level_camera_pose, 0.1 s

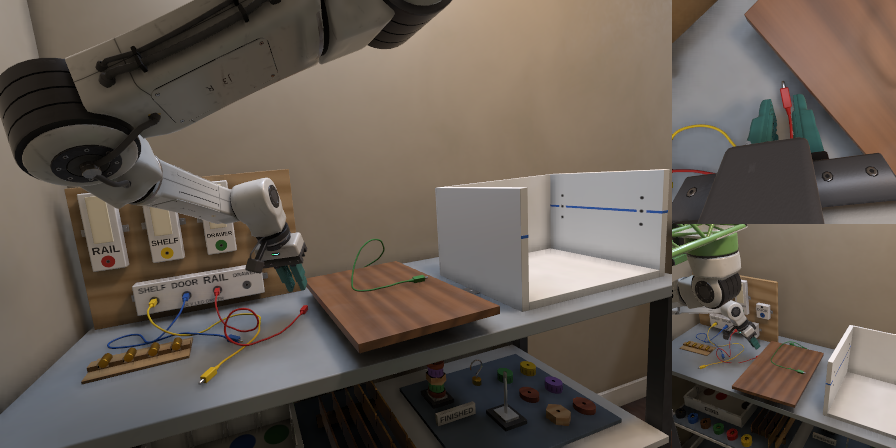R -113 232 714, 19 90 39, 97 -10 -24, 20. Base. Camera 305, -1 14 99, 100 10 0
R472558429519590539597490476020 B500500500

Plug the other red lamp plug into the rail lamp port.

R472559429520590539597489476020
